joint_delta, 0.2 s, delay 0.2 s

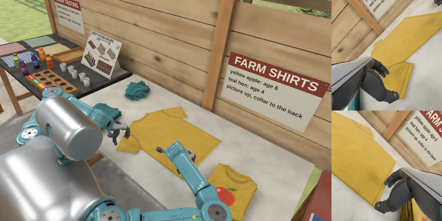R joints 100 46 -84 116 52 -81 72, 572 -170 61, 0 0 -100, 100 0 0, 56, tips 15 11 125, 21 79 126, 4 83 125. L joints 106 54 -91 137 53 -85 85, 482 182 63, 0 0 -100, -100 0 0, 56, tips 15 -10 125, 21 -80 125, 4 -81 126. Torso joints 165. Base. Camera -28 -536 906, 61 51 -60, 66 -75 4

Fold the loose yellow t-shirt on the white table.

R469490488483463523507489t500505500i500494500m500493500 L461467480475445512518488t500495500i500506500m500507500 B500500500
